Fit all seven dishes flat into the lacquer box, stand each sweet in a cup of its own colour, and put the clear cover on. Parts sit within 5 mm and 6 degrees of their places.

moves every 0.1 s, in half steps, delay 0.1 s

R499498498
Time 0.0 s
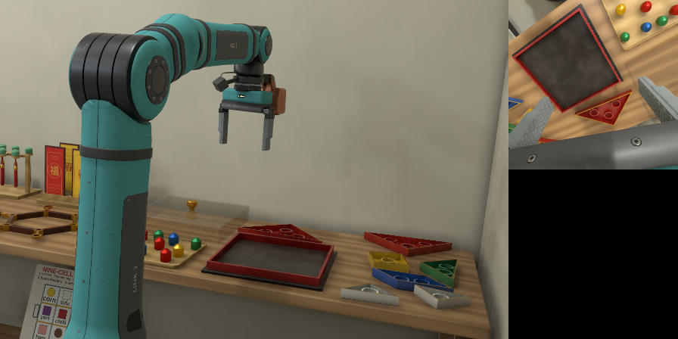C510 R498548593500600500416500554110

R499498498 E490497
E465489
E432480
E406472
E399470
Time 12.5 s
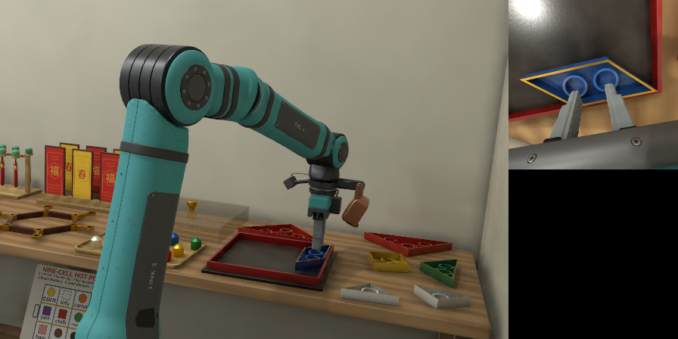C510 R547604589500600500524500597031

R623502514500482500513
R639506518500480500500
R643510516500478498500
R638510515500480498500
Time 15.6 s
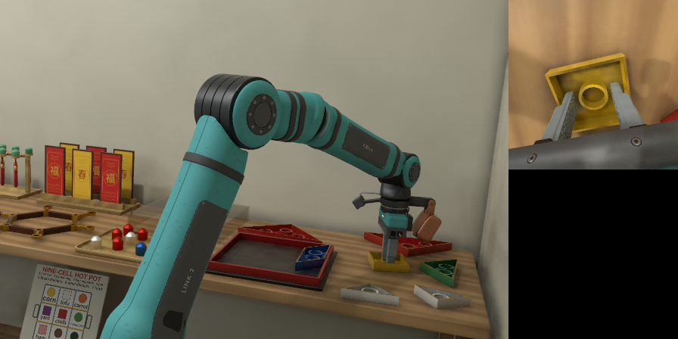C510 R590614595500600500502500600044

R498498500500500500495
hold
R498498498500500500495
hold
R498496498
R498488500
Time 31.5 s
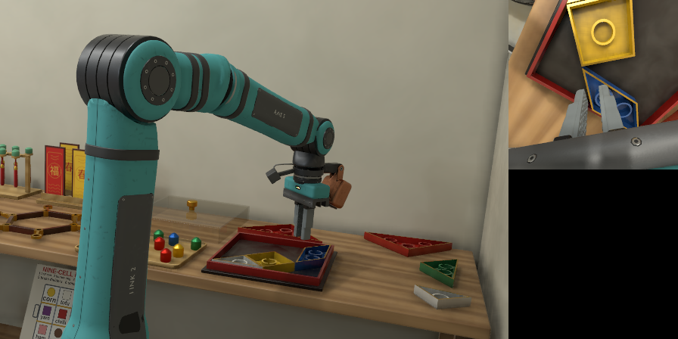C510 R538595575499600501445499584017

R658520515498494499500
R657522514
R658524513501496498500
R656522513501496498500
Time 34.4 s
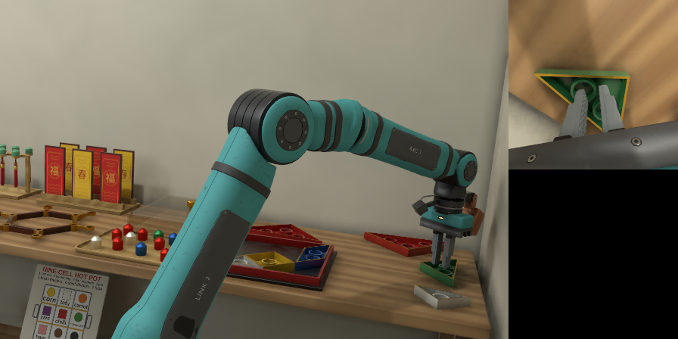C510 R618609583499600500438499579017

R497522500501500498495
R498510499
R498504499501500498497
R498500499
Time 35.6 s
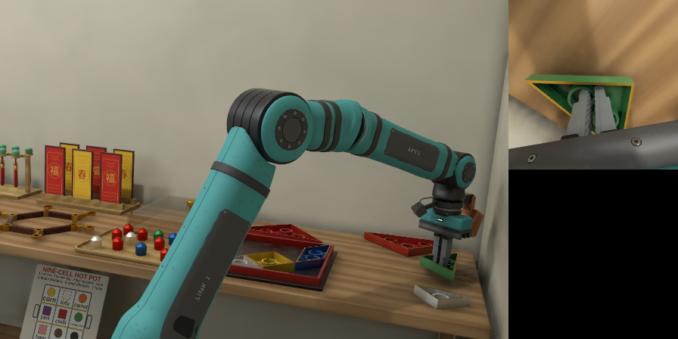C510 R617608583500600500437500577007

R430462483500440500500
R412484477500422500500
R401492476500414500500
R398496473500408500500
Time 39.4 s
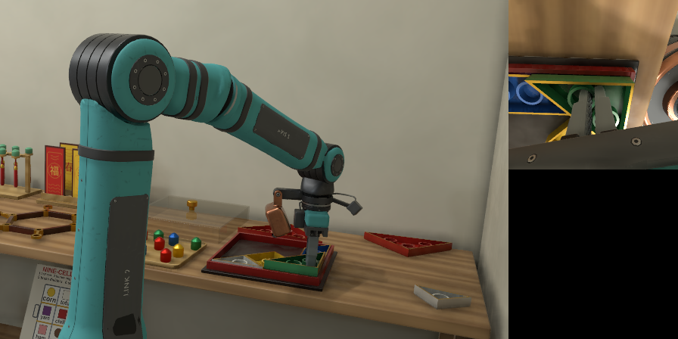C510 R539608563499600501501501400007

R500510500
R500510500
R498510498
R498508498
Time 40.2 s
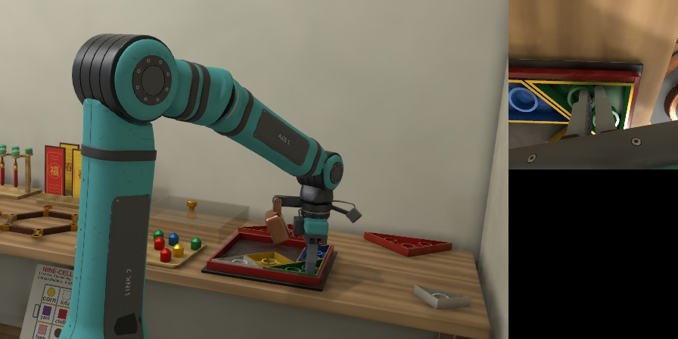C510 R539612563499600501501501400007

R500500500500500500508
hold
hold
hold
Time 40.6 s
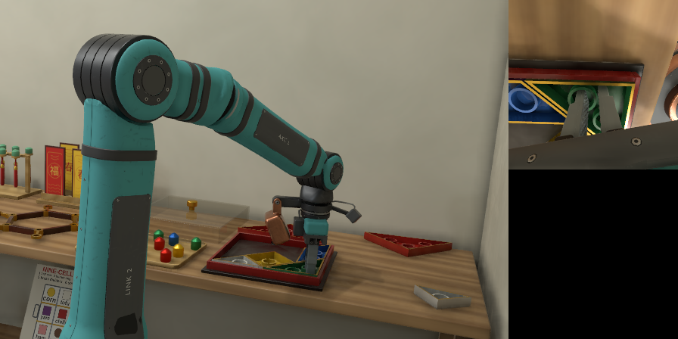C510 R539612563500600500501500400014

R498494498
R498482498
R498466498
R502454498500502500500
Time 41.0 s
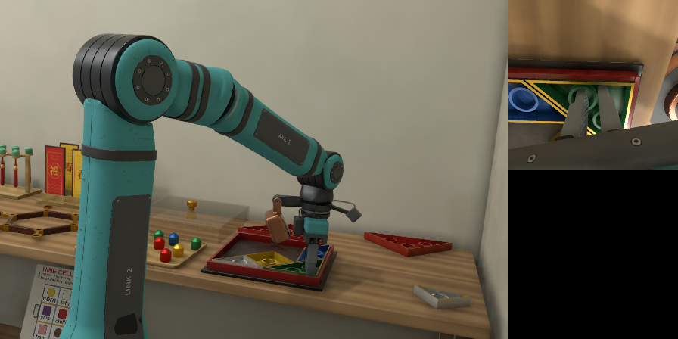C510 R539611563499600500501500400014

R508454496500506500500
R528468488500518500500
R552482478500530500500
R583494466500548500500
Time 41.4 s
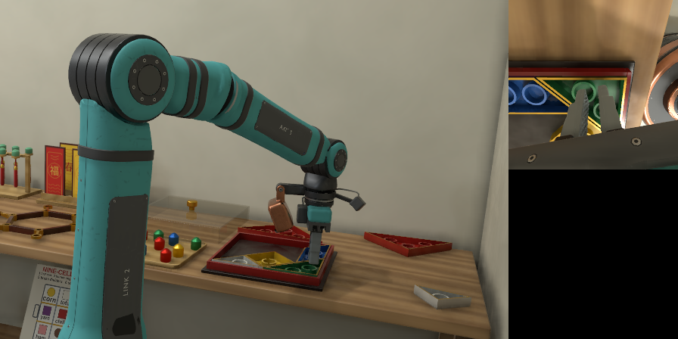C510 R542604562499600500496500400014

R607500457500562500510
R622504449500572500500
R628504448500574498500
R630506447499576498500
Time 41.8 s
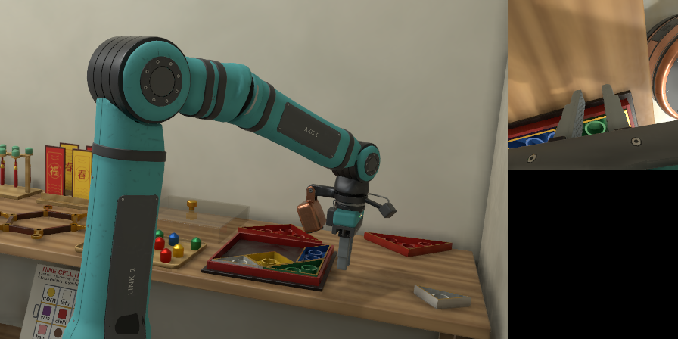C510 R559604555499600501462500407024

R630506447499576498500
R630506449499576498500
R628504449499574498500
R622504451499572499500
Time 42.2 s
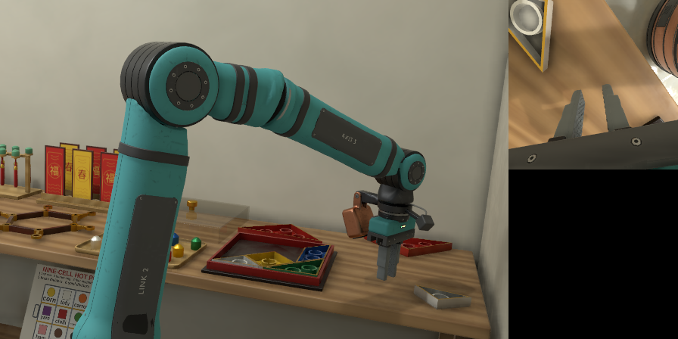C510 R581606547499600501427500432024

R611504455498566499500
R587504464498552499500
R561502476499536497500
R532500488
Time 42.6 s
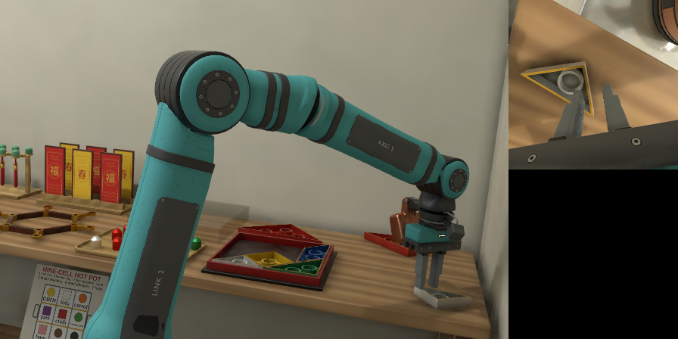C510 R597607540499600500408499460024

hold
R501496498
R498496499500500500500
hold
hold
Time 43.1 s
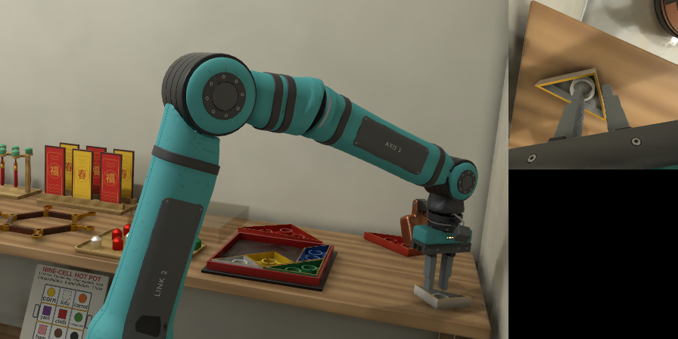C510 R602607539500600500406500467024

R496504499
R496512499
R496524499
R497532501
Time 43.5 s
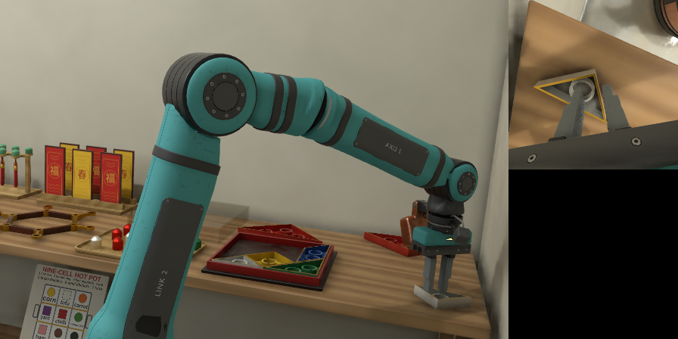C510 R601608539500600500406500467024

R497530501
R497522501500500500495
R498512499
R498504499500500500495
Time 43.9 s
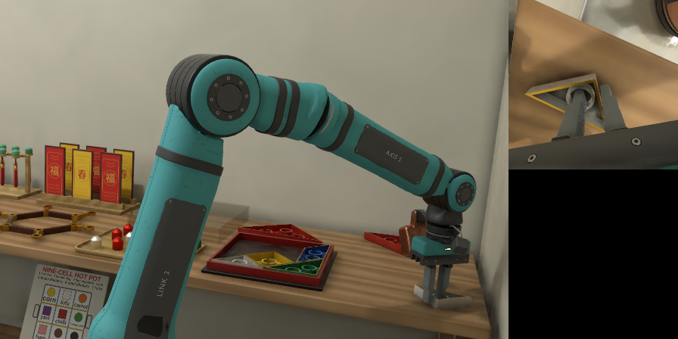C510 R601613539500600500406500467019

hold
R498498499500500500495
hold
R498496499
R498488499
R496478499500500500496
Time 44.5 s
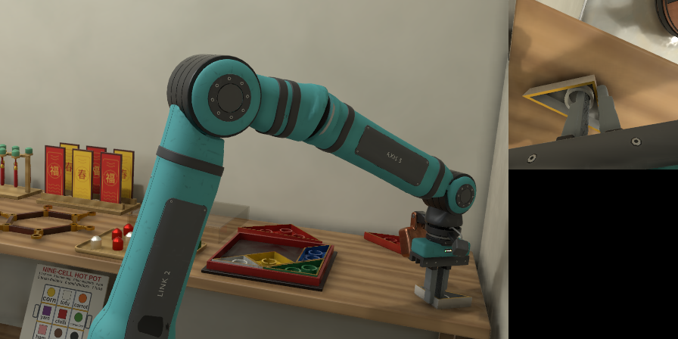C510 R602614539500600500406500467013

R494460500501502498500
R487446506501506498500
R468440521501516498500
R443446538500528500500
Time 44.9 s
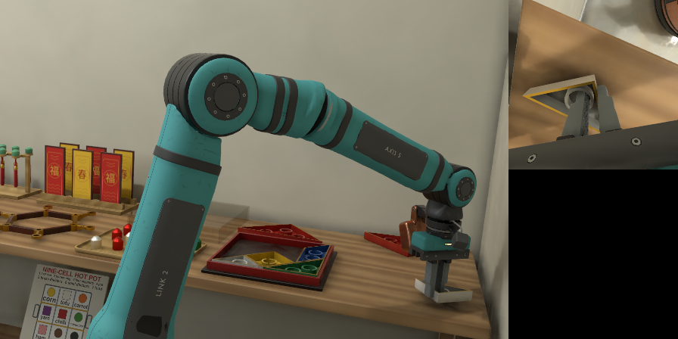C510 R601609539500600500405500468013

R411464558500544500500
R387480573500558500500
R373492585500566500500
R365494590500570500500
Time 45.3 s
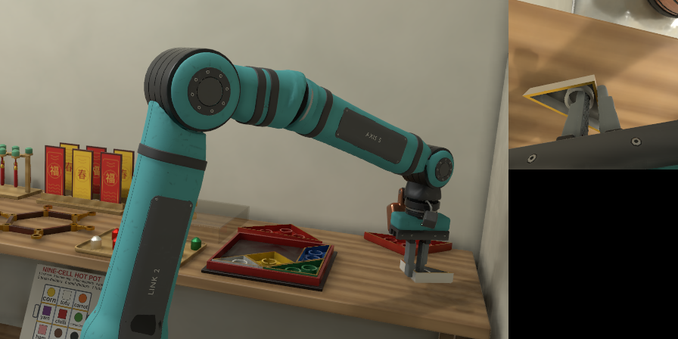C510 R592603545500600500401500485013

R365498589502570502500
R363496589502570502500
R365498589502570502500
R364496591502570499500
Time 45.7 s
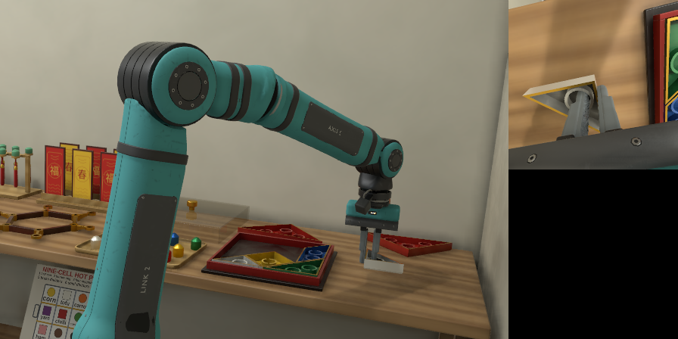C510 R568602562500600500404500529013

R364498591500570500500
R364498589501570502500
R370498586501566502500
R381500579501562502500
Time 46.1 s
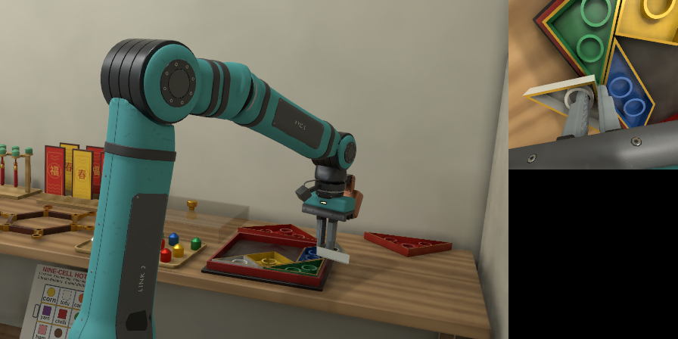C510 R545602577501600500423501564013

R407508560501548501500
R436516543502534501500
R465516522502518501500
hold
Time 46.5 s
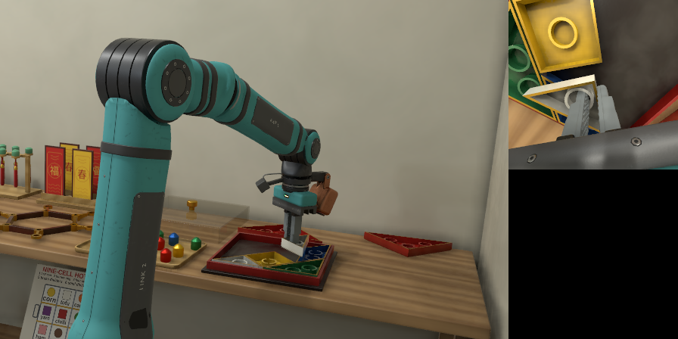C510 R529604588500600500446500584013

hold
hold
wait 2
R498500499
R498504499
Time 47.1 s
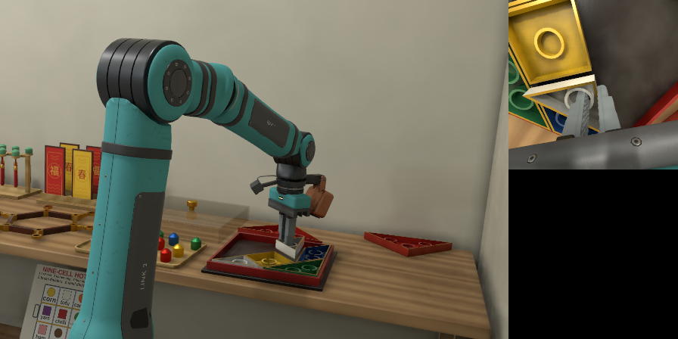C510 R527605590500600500449500586013

R498508499
R498510499
R498512499
R499512497
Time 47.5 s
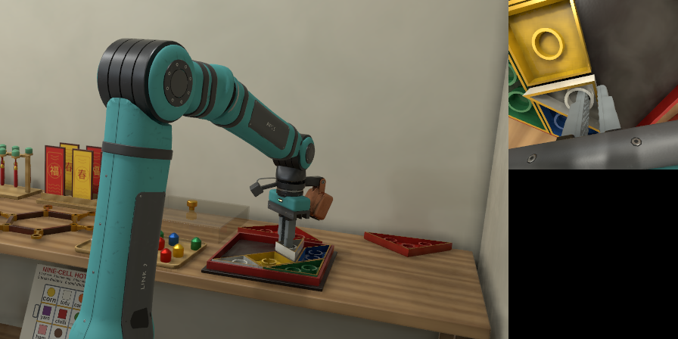C510 R526607590500600500449500586013

R501512498
R501512498
R499512497
R499512495
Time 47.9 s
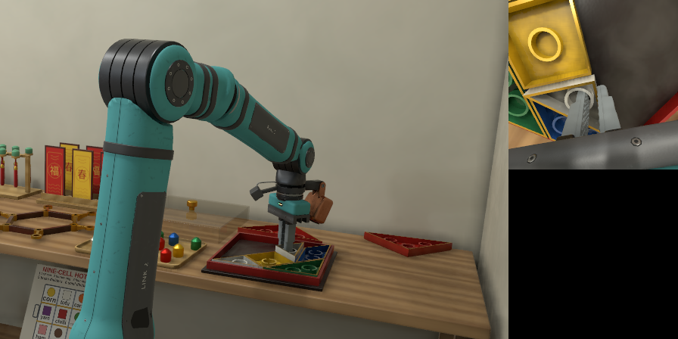C510 R527609590500600500449500586013

R500512493
R501510494
R500508496
R499506497
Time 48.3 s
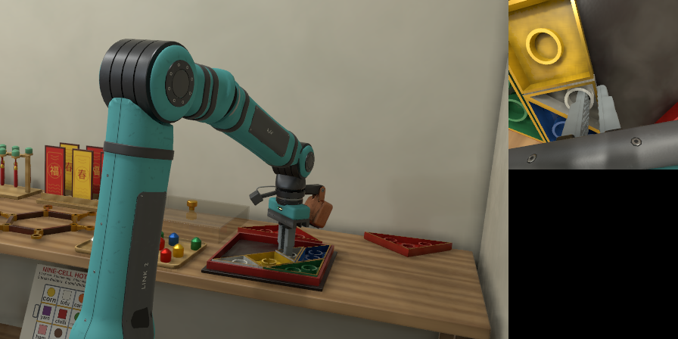C510 R527611589500600500449500586013

hold
hold
R498500499500500500510
R500500500500500500509
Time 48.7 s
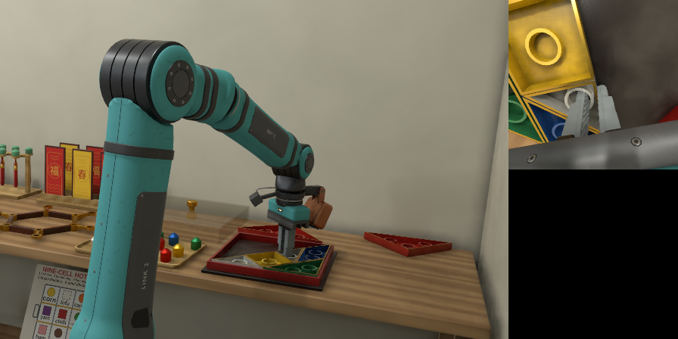C510 R527612589500600500449500586013

hold
hold
R499496497
R499484497
R499468497
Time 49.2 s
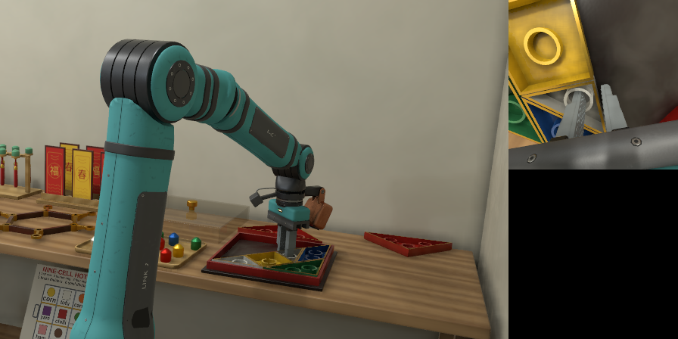C510 R527612589500600500449500586022

R502454501500498500500
R506450501500496500500
R526462511500484500500
R550478521500470500500
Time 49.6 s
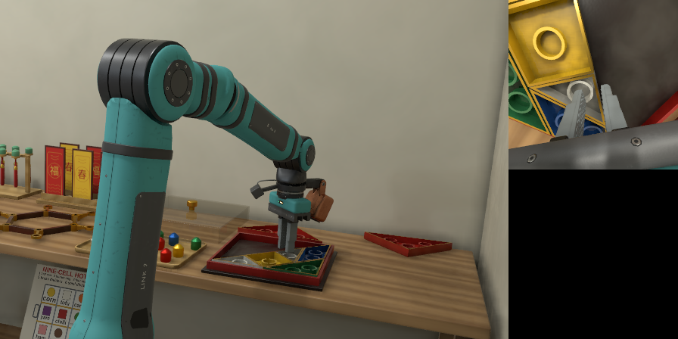C510 R527607589500600500448500586022

R584492539500450500500
R611498551500436500516
R630498559500424500500
R637498560500420500500
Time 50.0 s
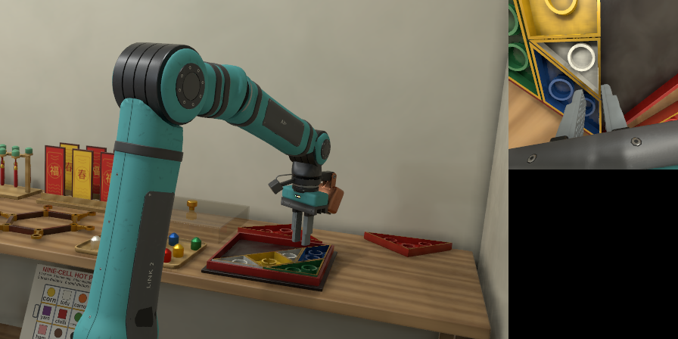C510 R538604595500600500430500571022

R640498562502418499500
R641498563502418499500
R640498562502420499500
R640500565499420498500
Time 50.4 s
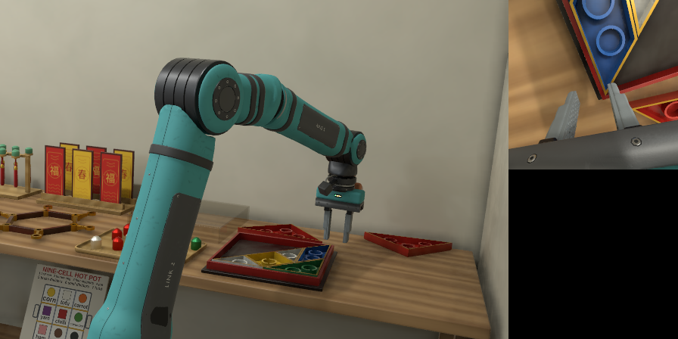C510 R561604605500600500405500532038

R640504562500418498500
R639508563500418498500
R635510559500422500500
R625510556500428500500
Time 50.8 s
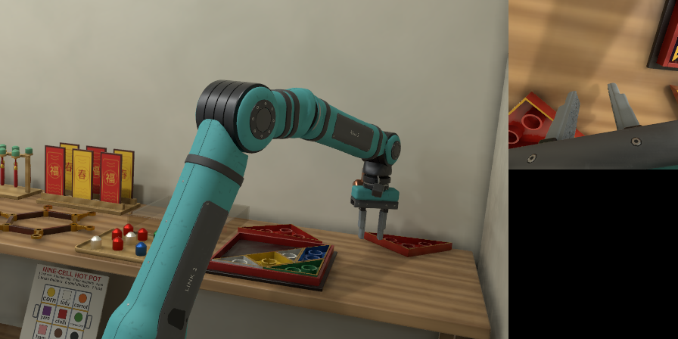C510 R585605616500600500401500486038

R599510547501442498500
R571506533501456498500
R538502518
R517498507501488498500
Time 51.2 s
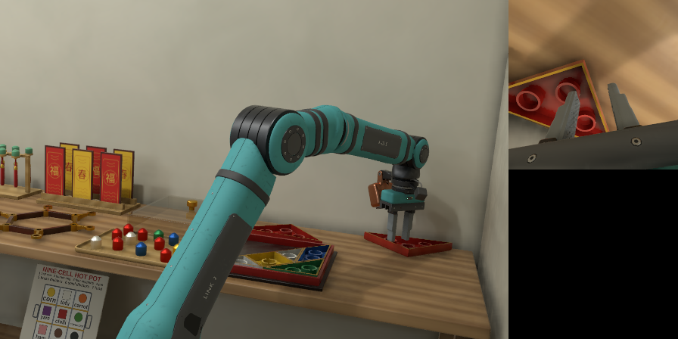C510 R603607624500600500413500451038

hold
hold
hold
R497504501
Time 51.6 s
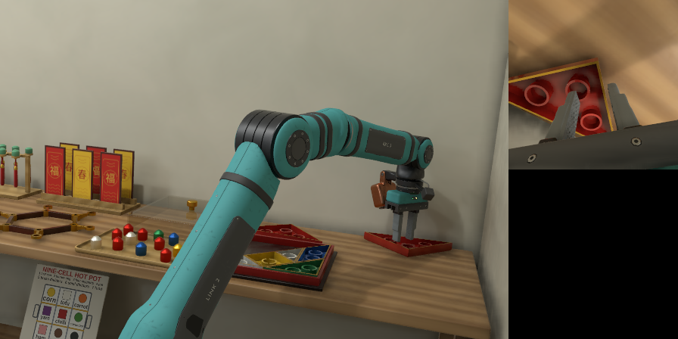C510 R606607625500600500415500447038

R497512501
R497524501
R497534498
R497532498
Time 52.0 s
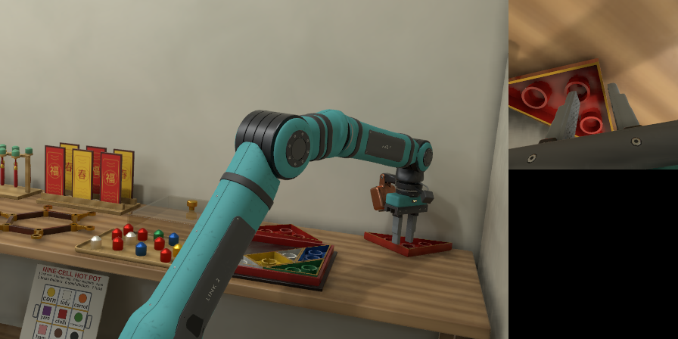C510 R606610625500600500415500447038

R498522499500500500495
R498510499
R498504499500500500495
hold
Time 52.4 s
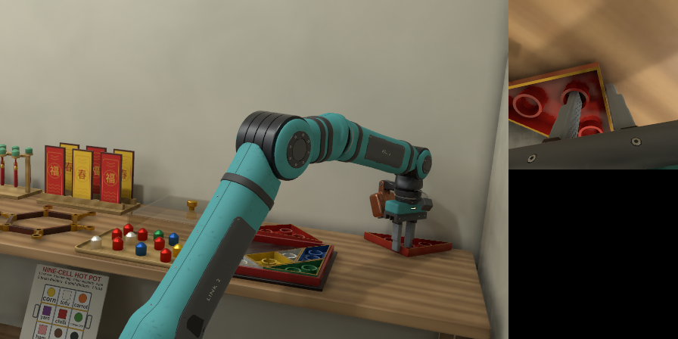C510 R606614625500600500415500447028

R498498499500500500495
hold
R498494499
R498480499
R496462500500500500495
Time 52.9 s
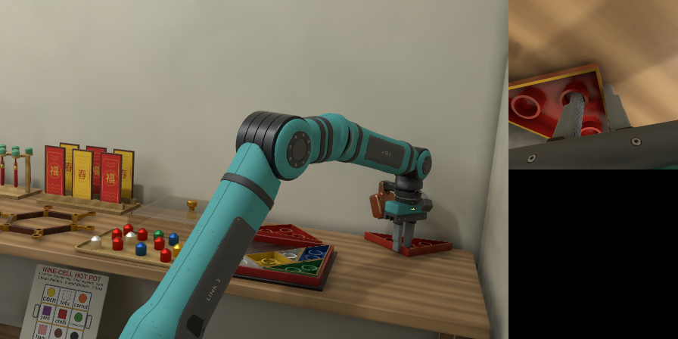C510 R606614625500600500415500447027

R484440495
R467428489
R436440478
R403460470
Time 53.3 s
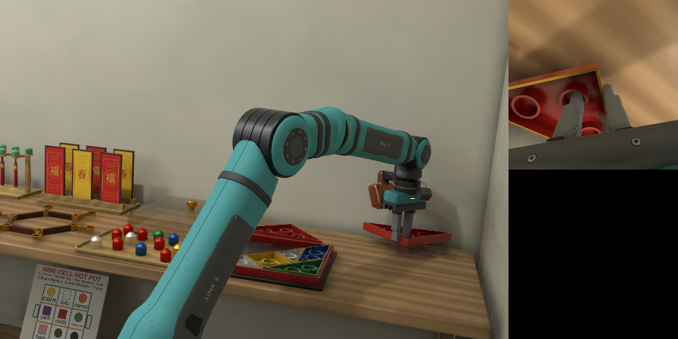C510 R603605624500600500415500447026

R377482463500502500500
R361492458
R354496454
R352496454
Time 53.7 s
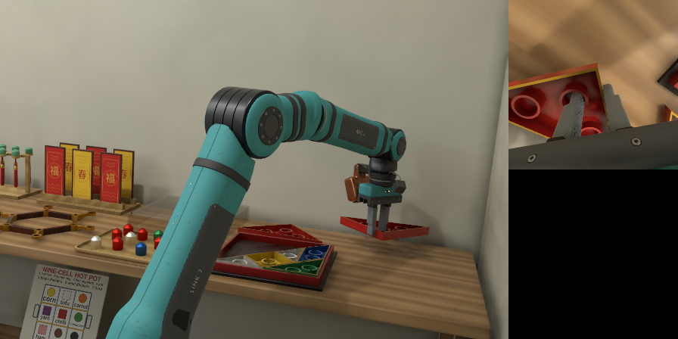C510 R587602619500600500415500447026

R353496452
R353496452502502501500
R353496452
R353496452
